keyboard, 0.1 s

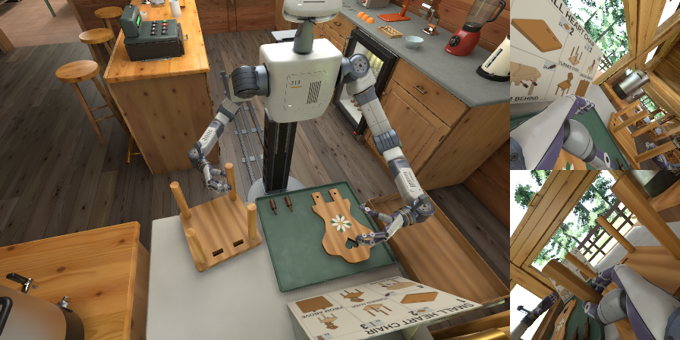R -106 781 608, 96 5 -26, -26 -2 -97, 23, tips 22 32 124, 24 71 125, 4 70 125, -10 43 56, -22 42 51. L 369 760 412, -95 10 31, 30 -8 95, 96, tips 15 12 123, 21 -106 124, 4 -106 125, -13 -107 122, -28 -104 102. Base. Camera 916, 0 76 65, 100 1 0

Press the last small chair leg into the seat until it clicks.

R> a1 f1 thumb 0 -7 2 index 0 5 1 middle -1 5 1
